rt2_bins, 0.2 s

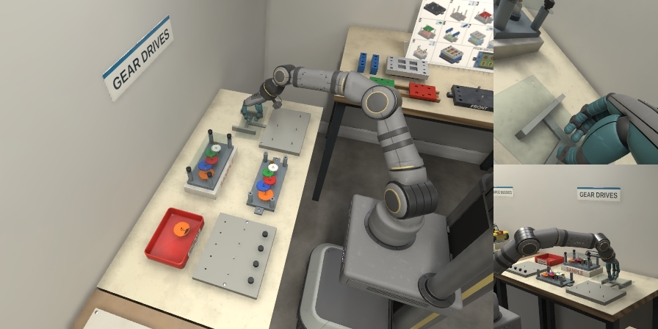R 579 -258 37, 0 0 -100, 100 8 0, 15, tips 13 25 104, 20 53 105, 5 52 106. Base. Camera 317 586 791, 21 -62 -75, -95 -31 -1

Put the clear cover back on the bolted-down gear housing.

0 128 128 128 128 128 128 232 128 130 128 128 126 128 128 124 127 128 128 128
